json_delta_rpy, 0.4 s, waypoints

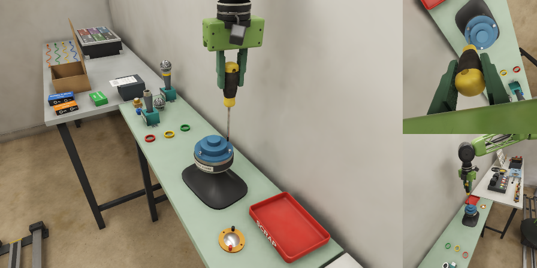R 1007 -137 299, 0 0 -100, -61 80 0, 32. Base. Camera 504 -286 530, 75 33 -57, 39 -92 -2

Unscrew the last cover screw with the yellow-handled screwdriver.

{"arm": {"position": {"x": 12.0, "y": 10.0, "z": 2.7}, "rotation": {"roll": 0.0, "pitch": 0.0, "yaw": -36.9}, "grip": 0.00}}
